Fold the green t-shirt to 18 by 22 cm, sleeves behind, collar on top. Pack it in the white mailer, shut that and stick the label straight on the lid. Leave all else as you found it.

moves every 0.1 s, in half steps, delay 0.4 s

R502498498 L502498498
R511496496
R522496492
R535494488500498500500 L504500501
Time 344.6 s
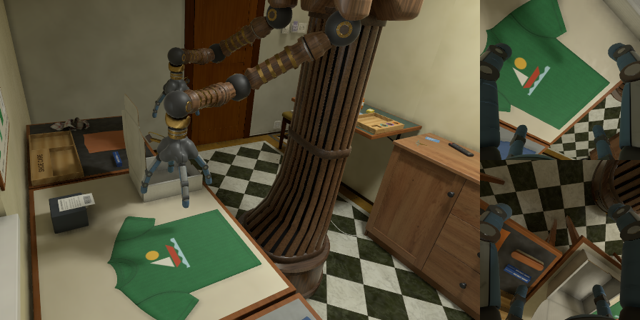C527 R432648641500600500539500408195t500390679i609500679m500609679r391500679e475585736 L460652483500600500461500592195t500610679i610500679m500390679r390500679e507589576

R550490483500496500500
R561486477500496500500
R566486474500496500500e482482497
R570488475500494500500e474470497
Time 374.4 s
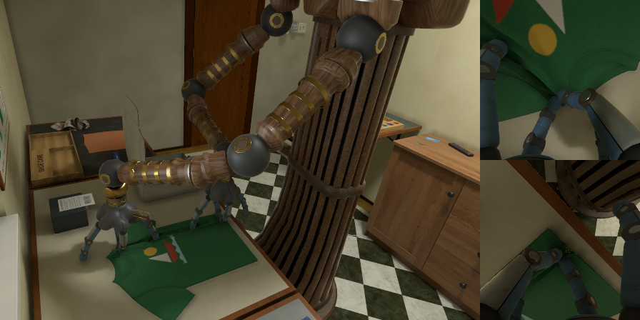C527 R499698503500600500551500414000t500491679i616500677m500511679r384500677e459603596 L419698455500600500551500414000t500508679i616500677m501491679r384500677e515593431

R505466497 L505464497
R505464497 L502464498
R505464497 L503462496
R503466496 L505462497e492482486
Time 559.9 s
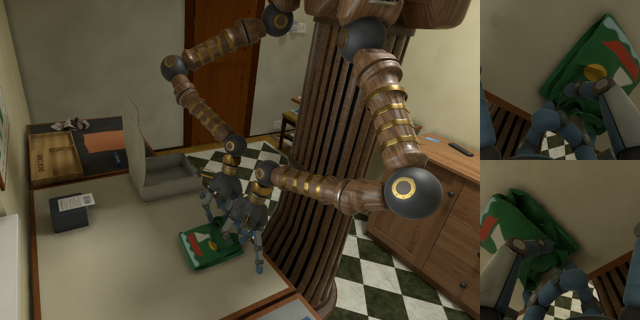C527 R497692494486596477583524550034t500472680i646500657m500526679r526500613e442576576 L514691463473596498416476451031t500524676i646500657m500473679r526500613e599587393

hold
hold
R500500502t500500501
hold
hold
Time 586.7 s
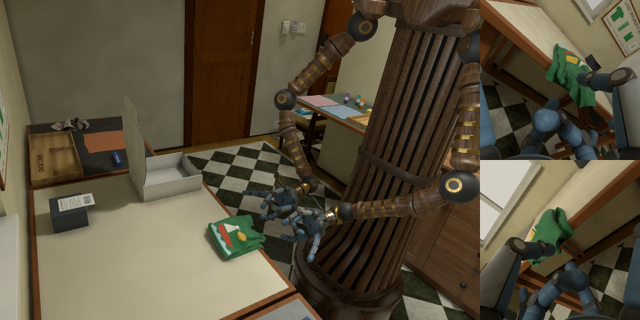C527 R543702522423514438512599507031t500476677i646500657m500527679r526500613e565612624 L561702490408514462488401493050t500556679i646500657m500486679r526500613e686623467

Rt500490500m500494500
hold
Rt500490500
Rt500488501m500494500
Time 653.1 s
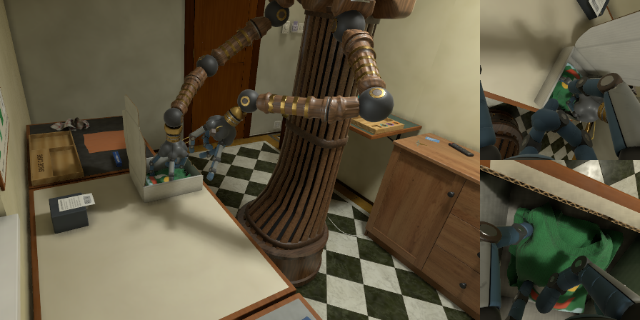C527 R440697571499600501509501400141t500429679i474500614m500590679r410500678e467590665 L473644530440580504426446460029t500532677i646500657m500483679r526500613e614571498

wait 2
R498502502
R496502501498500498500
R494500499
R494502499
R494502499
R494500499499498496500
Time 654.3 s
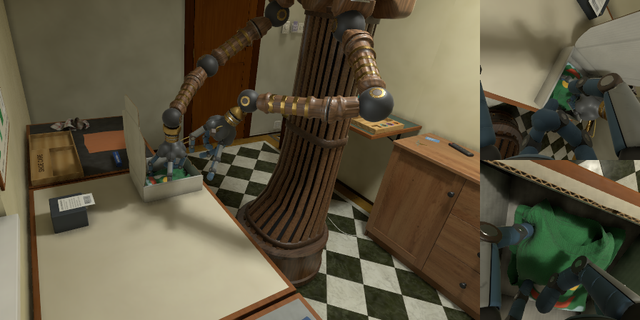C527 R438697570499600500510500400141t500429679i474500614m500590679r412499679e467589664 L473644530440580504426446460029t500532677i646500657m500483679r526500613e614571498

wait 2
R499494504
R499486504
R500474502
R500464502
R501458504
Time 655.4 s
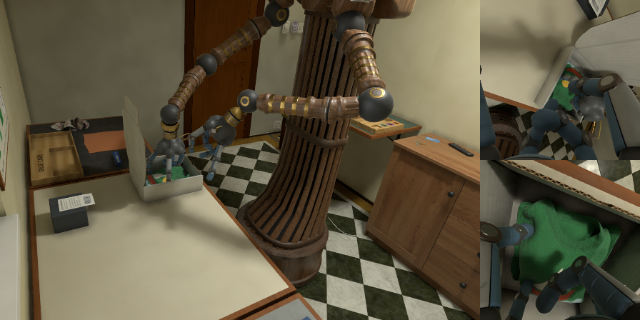C527 R438691570500600500510500401140t500430679i474500614m500590679r411500679e465587666 L473644530440580504426446460029t500532677i646500657m500483679r526500613e614571498

hold
hold
R503490505
R503476507
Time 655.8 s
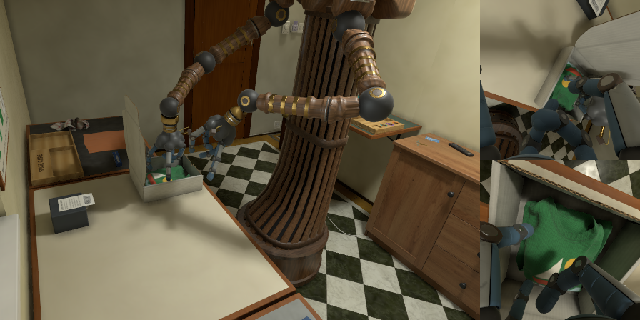C527 R438686570501600500510500401140t500430679i474500614m500590679r410500679e464586667 L473644530440580504426446460029t500532677i646500657m500483679r526500613e614571498

R504464509500498500500
R506456511500496500500
R506452511
R504450511500498500500
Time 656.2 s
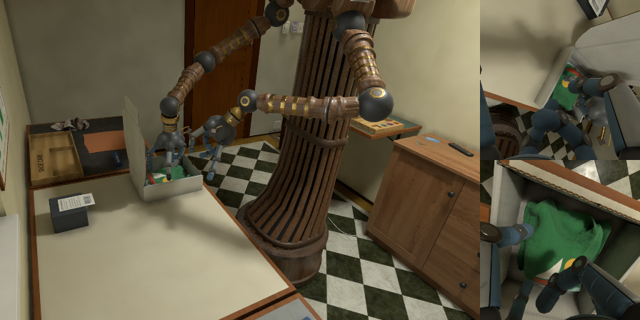C527 R438683570501600500510500401140t500430679i474500614m500590679r410500679e463586669 L473644530440580504426446460029t500532677i646500657m500483679r526500613e614571498

R504450511500496500500e484480509
R506450511500496500500e484478509
R506456511
R504466509502498500500
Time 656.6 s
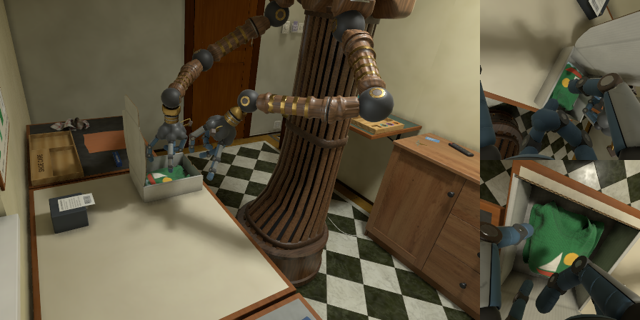C527 R439673572500600499512499401140t500430679i474500614m500590679r410500679e460584674 L473644530440580504426446460029t500532677i646500657m500483679r526500613e614571498

R503480507
hold
R502498502
hold
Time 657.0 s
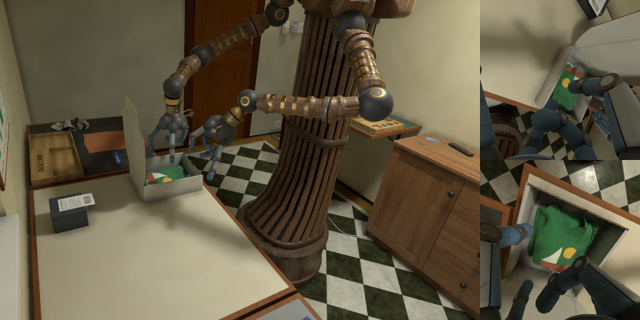C527 R440664574500600500515500401140t500430679i474500614m500590679r410500679e457580677 L473644530440580504426446460029t500532677i646500657m500483679r526500613e614571498

Lt500495500m500494500r500500506
Li495500504r496500511
Li488500509m500494500r496500511
Li488500509m500494500r495500511
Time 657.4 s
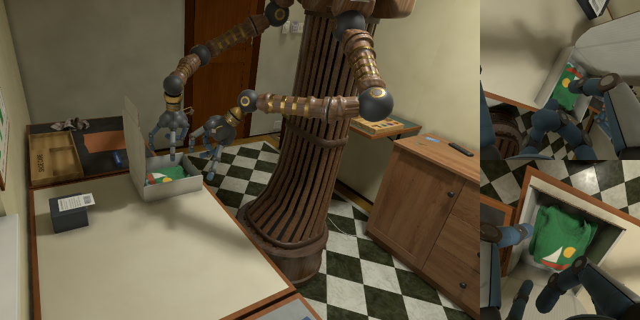C527 R440663574500600500515500401140t500430679i474500614m500590679r410500679e457580677 L473644530440580504426446460029t500532677i646500657m500483679r526500613e614571498

Li488500509m500494500r495500511
Li487500508m500494500r494500511
Lt500501501i487500508r494500511
Lt500503502i487500507r493500510
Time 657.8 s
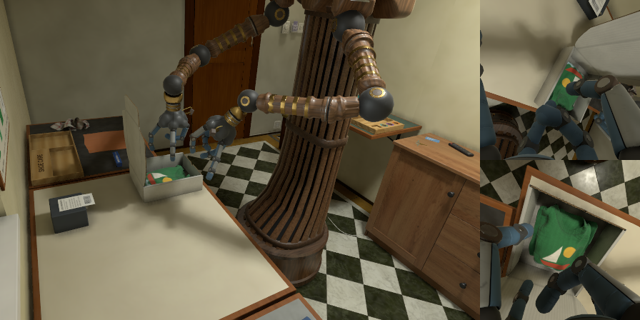C527 R440663574500600500515500401140t500430679i474500614m500590679r410500679e457580677 L473644530440580504426446460031t500527677i636500664m500477679r522500625e614571498

Li487500507r493500510
Li486500506r493500510
Li486500506r492500510
Li486500505r492500510
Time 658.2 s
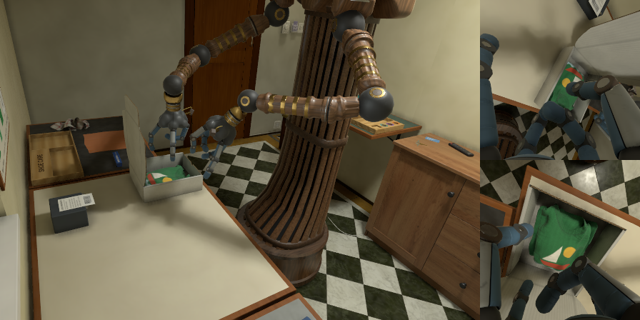C527 R440663574500600500515500401140t500430679i474500614m500590679r410500679e457580677 L473644530440580504426446460037t500528678i622500673m500471679r516500638e614571498

Li486500504r491500509
Rt500506500m500495500r494500500 Li486500504r491500509
Rt500513502m500486501r489500498 Li486500503r490500509
Rt500510503m500488502r486500497 Li486500503r490500508
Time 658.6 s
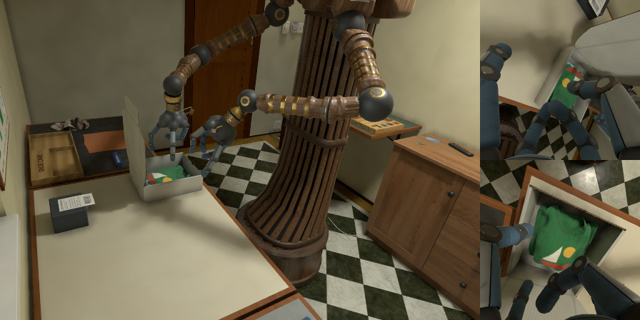C527 R440663574500600500515500401140t500430679i474500614m500590679r410500679e457580677 L473644530440580504426446460039t500530679i606500681m500471679r507500650e614571498

Rt500510503m500490502r486500496 Li485500502r490500508
Rt500513501m500491502r486500496 Li485500502r489500508
Rt500515499m500490501r486500495 Li485500501r489500507
Rt500516498m500490501r487500495 Li485500501r489500507
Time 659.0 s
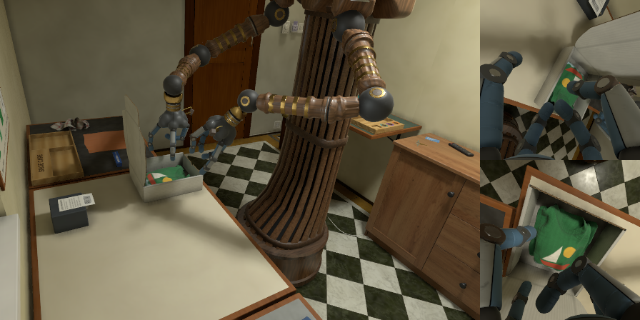C527 R440663574500600500515500401120t500440681i474500614m500580680r401500678e457580677 L473644530440580504426446460039t500530679i589500685m500471679r496500661e614571498

Rt500516498m500490501r487500494 Li485500500r488500506
Rt500515498m500490501r487500494 Li486500499r488500506
Rm500490500r489500495 Li486500499r488500506
Rm500490500r492500496 Li486500498r487500505
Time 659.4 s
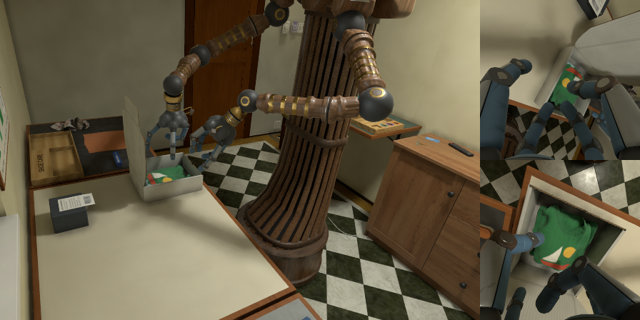C527 R440663574500600500515500401094t500456681i474500614m500569682r385500672e457580677 L473644530440580504426446460039t500530679i572500687m500471679r483500669e614571498

Rm500490500r493500497 Li486500498r487500505
Rm500490500r494500497 Li486500497r487500504
Rm500490500r495500497 Li486500497r487500504
Rm500490499r495500497 Li486500496r486500503e487482491
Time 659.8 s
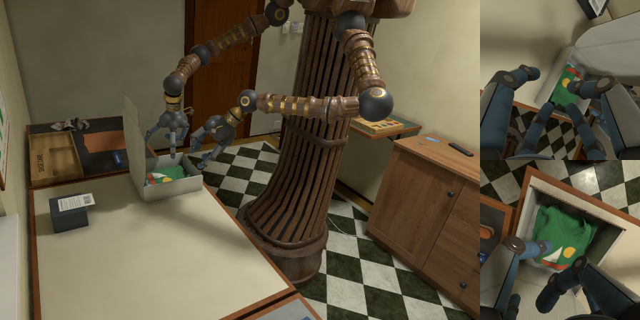C527 R440663574500600500515500401068t500470679i474500614m500558682r371500666e457580677 L473644530440580504426446460039t500530679i555500686m500471679r469500677e614571498

Rm500490499r496500498 Li487500496r486500503e479458480
Rm500489498r496500498 Li487500495r486500502e472442476
Rm500490498r497500498 Li487500495r486500502e470440478
Rm500490498r498500499 Li487500494r486500501e469440480
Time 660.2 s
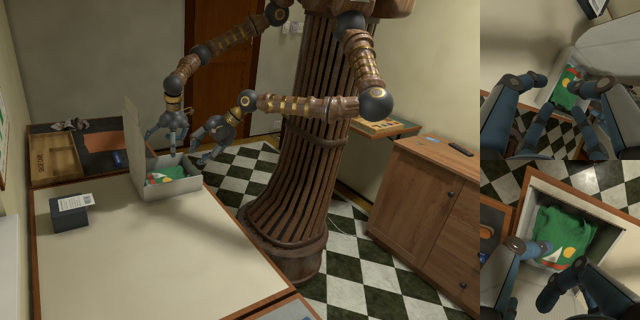C527 R440663574500600500515500401056t500470679i474500614m500546682r365500663e457580677 L473644530440580504426446460039t500530679i538500682m500471679r453500682e614570497

Li488500494r486500501e469440482
Rm500495499 Li488500493r486500500e466442485
Li488500493r486500499e461442489
Li489500493r486500499e463446491
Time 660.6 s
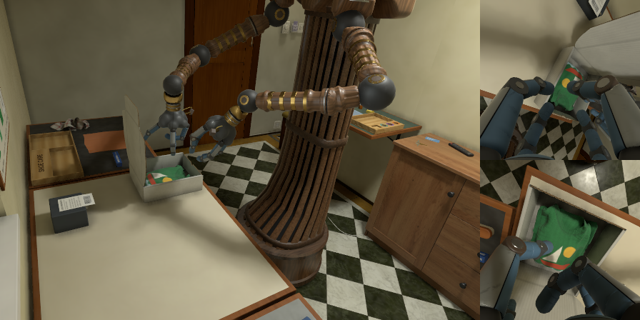C527 R440663574500600500515500401044t500470679i474500614m500535680r362500661e456580677 L473644530440580503426446460039t500530679i523500676m500471679r437500684e609558493

Li489500492r486500498e463446493
Li489500492r486500498e462446495
Li490500491r486500497e462448497
Li490500491r486500497e462450499
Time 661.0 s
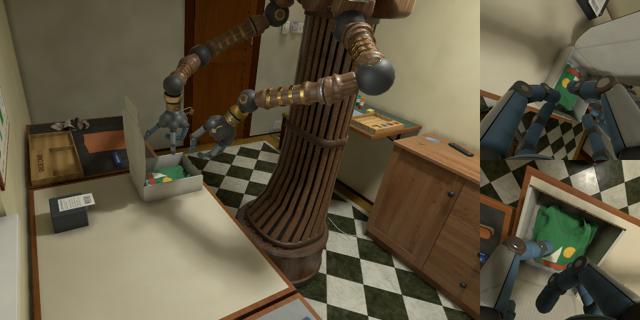C527 R440663574500600500515500401039t500470679i474500614m500530679r360500661e456580677 L473644530440580503426446460039t500530679i509500668m500471679r420500684e603546490

Li491500491r486500496e461452501
Li491500491r486500496e463458503
Rt500500499 Li491500490r486500495e465458503
Li492500490r486500495e462458505
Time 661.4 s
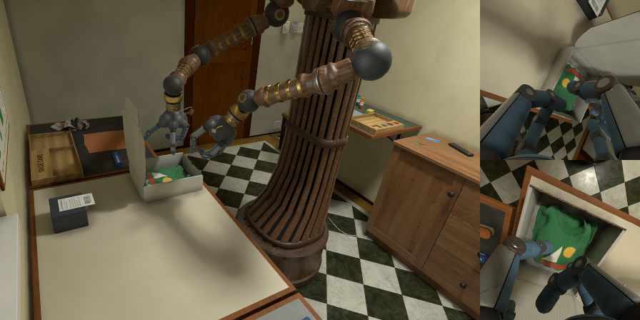C527 R440663574500600500515500401039t500471679i474500614m500530679r360500661e456580677 L473644530440580504426446460039t500530679i496500658m500471679r403500681e597535489

Rt500501499 Li492500490r486500494e458460508
Li493500490r487500494e460460509
Li493500489r487500493e464468509
Li494500489r487500493e466472510
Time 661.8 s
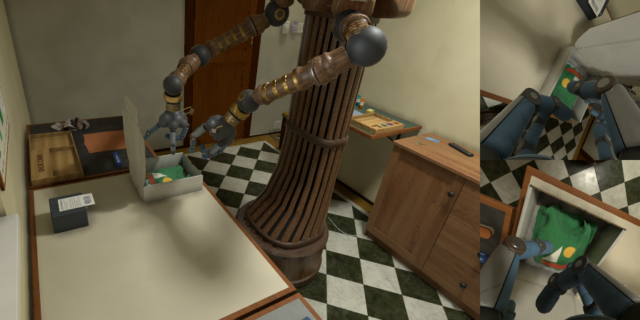C527 R440663574500600500515500401039t500471678i474500614m500530679r360500661e457580677 L473644530440580504426446460039t500530679i486500647m500471679r387500676e591526489

Li494500489r489500493e463470511
Li495500490r491500493e468470510
R499496506498498502500t500501500 Li497500491r493500494e476484508
R499494508497496504500t500501499 L500498500502496502500i499500493
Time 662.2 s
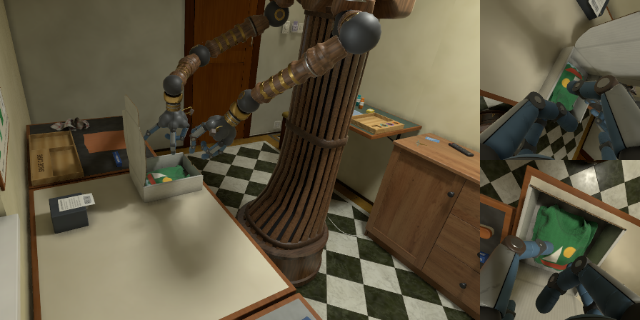C527 R440663574500600500515500401038t500472678i474500614m500530679r360500661e456580677 L473644530440580504426446460039t500530679i478500634m500471679r371500668e585519491

R498492512495496505500t500501499 L498496500501494504500i500500495
R499488514495494507500 L500496498503494505500i500500495
R497486518494492511500 L498498500505492505500i500500495
R494482519491492513500 L496498497505490507500i500500495
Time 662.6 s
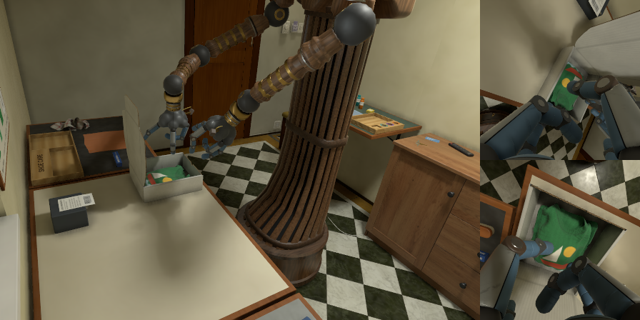C527 R440663574499600499516499401038t500472678i474500614m500530679r360500661e456580678 L473644530439579503427446458039t500530679i473500623m500471679r361500661e582516492

R492482523489490514500 L495496495505488507500i501500496
R489480524489488516500 L495496495506486509500i501500496
R489478526489486516500 L493496495506484509500
R487478526488486518500e492494551 L494496491506484509500
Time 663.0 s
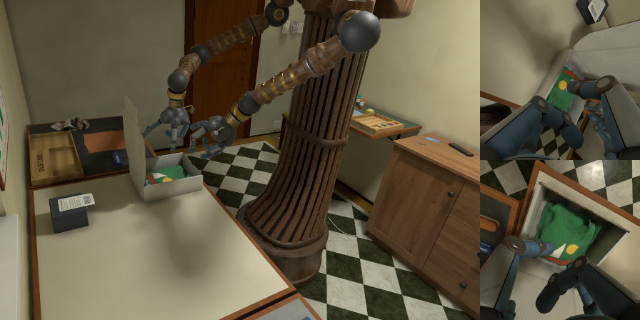C527 R438660577491599494522496402037t500473677i474500614m500530679r360500661e455581686 L472644529436577502432445452039t500530679i473500617m500471679r361500661e587522490

R485478528488486518500 L492496490508484512500
R485478528486486518500 L491498492508484512500
R485480528486486520500 L491496492508482512500
R484482530488486520500 L492496490508482512500
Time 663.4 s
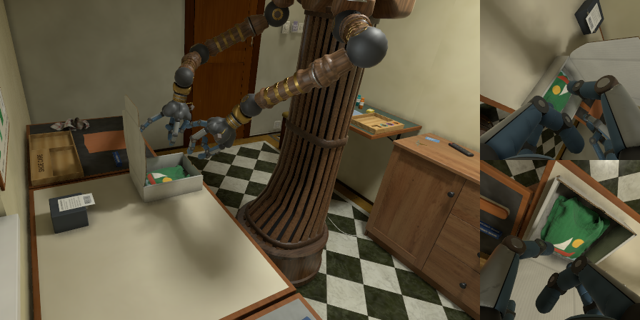C527 R435656582479596484532491406037t500473677i474500614m500530679r360500661e453581698 L470643527431573498441443442039t500530679i474500613m500471679r361500661e594531489

R483482527488486520500 L489494492508484512500t500499499
R481484527486486520500 L490496490506484511500t500498499
R481486527486484518500 L490496490508486512500
R481486527486484518500 L490496488510490510500
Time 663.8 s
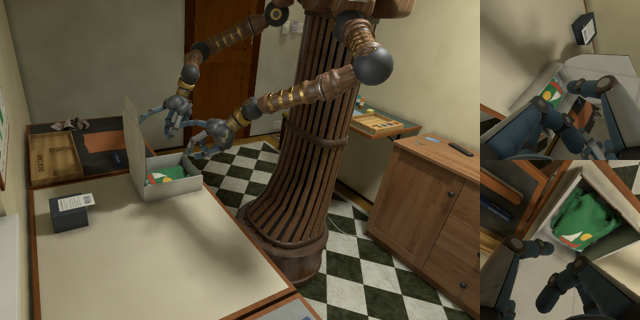C527 R431651587468590471544488411037t500473677i474500614m500530679r360500661e454581712 L468643524426567494454443431039t500530679i474500613m500471679r361500661e603544490

R479484525486484518500e510496557 L490494488512496510500
R479486526487484516500e512494557 L490494486516500511500
R476488528485482515500e513490560 L491494484518504512500t500499499
R474488528485480515500e515488560 L489494484518504512500
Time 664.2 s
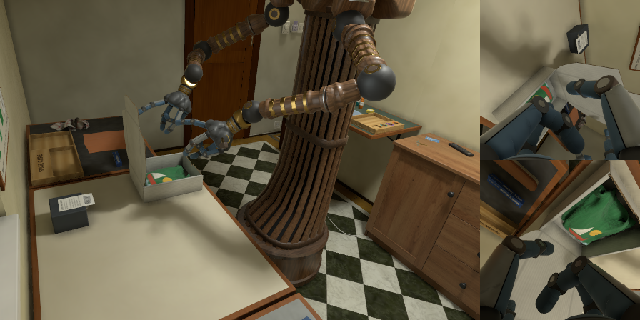C527 R426647592459581458556487418037t500473677i474500614m500530679r360500661e456581726 L465642521422562491466445423038t500528678i474500613m500471679r361500661e608555492

R470488529485480513500 L489494482518504512500
R466488530485482513500 L489492482519504510500
R462488529485482513500 L489492482519504510500
R462488527485480513500 L487494481516506511500
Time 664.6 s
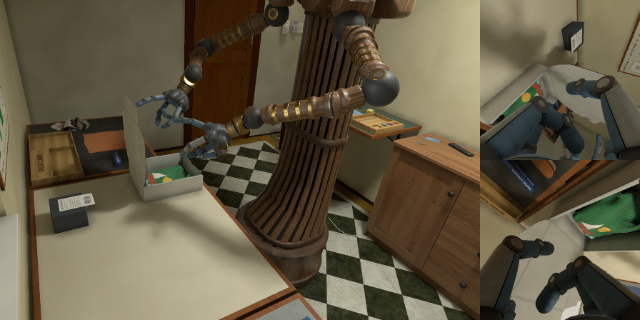C527 R421644597456571444569486429037t500473677i474500614m500530679r360500661e459579739 L462641518417556499469453417037t500527677i474500613m500471679r361500661e613558493

R460488527485480513500 L488494479516506511500
R461490525485480513500 L487494481519504510500
R457490522485480513500 L485496483519504510500
R457492520485480513500 L483496483518504512500
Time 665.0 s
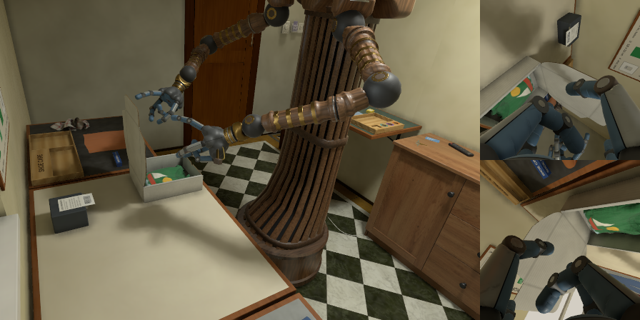C527 R412642602459560431580487441037t500473677i474500614m500530679r360500661e462575750 L459639513413549510469463412036t500527677i474500613m500471679r361500661e614559493

R458492516485482513500 L483496483518504512500
R459492511485482513500 L483496483519504510500
R458494506485480513500 L481496484517504509500
R459496502485480513500 L476498485516504511500
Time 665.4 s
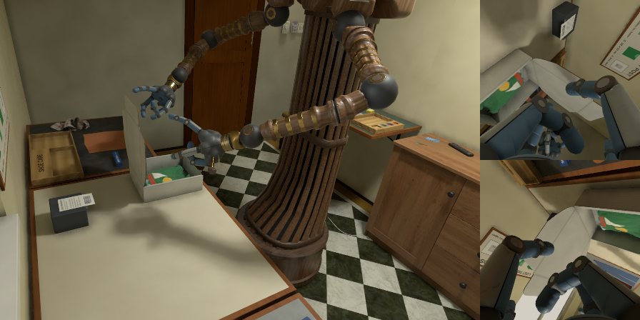C527 R403639607465548419589490455037t500473677i474500614m500530679r360500661e461569756 L455638509410540519469473409036t500527677i474500613m500471679r361500661e611561494

R462496497486480512500 L472500485517506509500
R463498491488480512500 L470500486517510507500
R462500485488480508500 L468498488515512505500
R463500479487480504500 L465498491512512502500
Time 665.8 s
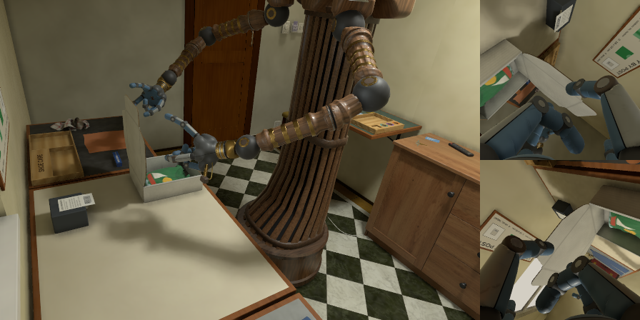C527 R394638608473535410595496470037t500473677i474500614m500530679r360500661e458565752 L450638506408530527467483407036t500527677i474500613m500471679r361500661e606564495

R464498475489480502500 L465498493510512502500
R468498474492482500500 L467498494510510502500
R474498477492486500500 L471500494508508501500
R479498480494490501500 L476498496506508501500
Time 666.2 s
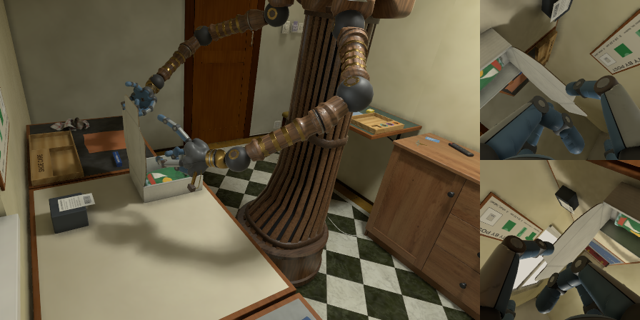C527 R385638604486525404599499486037t500473677i474500614m500530679r360500661e452565740 L443638503410523538459493409036t500527677i474500613m500471679r361500661e592564497

R485498483496492501500 L482498499506506501500
R490498488496494501500 L485498501504504501500
R495498493496496501500 L493498503502502500500
hold
